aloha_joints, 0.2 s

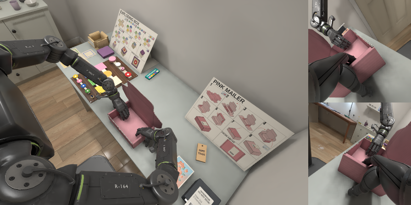R joints 50 37 -89 70 -59 53 100, 416 -129 29, -26 10 -96, -1 99 10, 66, tips 13 2 106, 18 81 106, 4 81 105, -11 79 103, -24 81 90. L joints 59 35 -108 80 -67 28 110, 424 90 14, -2 -1 -100, 1 100 -1, 75, tips 13 4 104, 18 -83 105, 2 -85 105, -10 -83 102, -23 -82 89. Torso joints 861. Base. Camera 218 -381 858, 41 39 -82, 74 -67 5
[1.035, 0.610, -1.887, 1.398, -1.162, 0.489, 1.912, 0.93, 0.013, 0.004, 0.104, 0.018, -0.083, 0.105, 0.002, -0.085, 0.105, -0.010, -0.083, 0.102, -0.023, -0.082, 0.089, 0.870, 0.651, -1.559, 1.215, -1.031, 0.921, 1.744, 0.82, 0.013, 0.002, 0.106, 0.018, 0.081, 0.106, 0.004, 0.081, 0.105, -0.011, 0.079, 0.103, -0.024, 0.081, 0.090, 0.861, 0.000, 0.000, 0.000]

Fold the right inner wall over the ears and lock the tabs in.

[1.122, 0.661, -1.934, 1.511, -1.203, 0.485, 2.022, 0.92, 0.013, 0.004, 0.105, 0.018, -0.083, 0.105, 0.001, -0.084, 0.106, -0.010, -0.083, 0.102, -0.024, -0.083, 0.089, 0.912, 0.722, -1.572, 1.354, -1.068, 0.879, 1.825, 0.93, 0.013, -0.005, 0.104, 0.018, 0.082, 0.106, 0.004, 0.083, 0.105, -0.011, 0.083, 0.102, -0.024, 0.084, 0.088, 0.861, 0.000, 0.000, 0.000]
